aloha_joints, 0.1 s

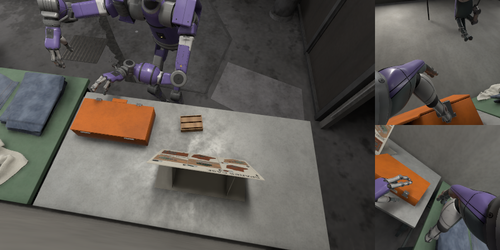R joints 104 65 -38 112 -103 95 -151, 501 -289 253, 0 0 -100, 98 18 0, 91, tips 15 -6 125, 24 100 126, 6 100 126, -10 41 66. L joints 77 10 -80 104 -53 -73 95, 559 -129 126, 87 -29 -39, -43 -8 -90, 96, tips 15 14 123, 24 -102 125, 7 -106 126, -10 -40 66. Torso joints 376. Base. Camera 1006 503 955, -44 -14 -89, -32 95 1
[1.337, 0.174, -1.392, 1.809, -0.923, -1.279, 1.654, 1.00, 0.015, 0.014, 0.123, 0.024, -0.102, 0.125, 0.007, -0.106, 0.126, -0.010, -0.040, 0.066, 1.817, 1.135, -0.656, 1.956, -1.790, 1.666, -2.643, 0.95, 0.015, -0.006, 0.125, 0.024, 0.100, 0.126, 0.006, 0.100, 0.126, -0.010, 0.041, 0.066, 0.376, 0.000, 0.000, 0.000]

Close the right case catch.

[1.343, 0.204, -1.400, 1.920, -0.901, -1.339, 1.593, 1.00, 0.015, 0.013, 0.123, 0.024, -0.106, 0.124, 0.007, -0.106, 0.126, -0.010, -0.041, 0.066, 1.820, 1.134, -0.656, 1.956, -1.789, 1.669, -2.642, 1.00, 0.015, -0.012, 0.124, 0.024, 0.106, 0.125, 0.006, 0.106, 0.126, -0.010, 0.040, 0.065, 0.376, 0.000, 0.000, 0.000]
